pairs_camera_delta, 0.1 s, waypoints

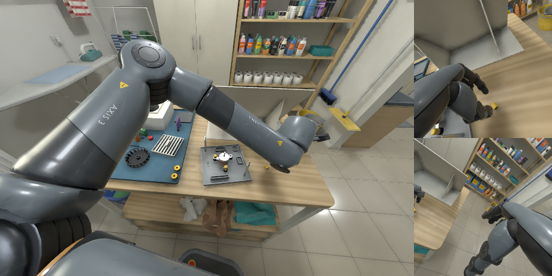R 488 4 193, 0 70 72, 25 -69 68, 96, tips 17 -13 122, 29 106 123, 6 107 125, -18 107 121. L 250 73 537, 17 77 61, 16 59 -79, 13, tips 17 -26 124, 25 -67 125, 6 -44 74, -13 -40 67. Base. Head 15 45. Camera 512, 0 -70 -71

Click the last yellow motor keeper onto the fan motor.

R: position x=+0 y=+0 z=+0 rotation rx=+0.0 ry=+0.1 rz=+0.0 thumb thumb_x=+0 thumb_y=+0 thumb_z=+0 index index_x=+0 index_y=+0 index_z=+0 middle middle_x=+0 middle_y=+0 middle_z=+0 ring ring_x=+0 ring_y=+0 ring_z=+0 | L: position x=+0 y=+0 z=+1 rotation rx=-0.9 ry=+4.8 rz=+1.6 thumb thumb_x=+0 thumb_y=+0 thumb_z=+0 index index_x=+0 index_y=-1 index_z=+0 middle middle_x=+0 middle_y=+0 middle_z=-1 ring ring_x=+0 ring_y=+1 ring_z=+0 | base forward=+0 left=+0 turn_left=+0.0
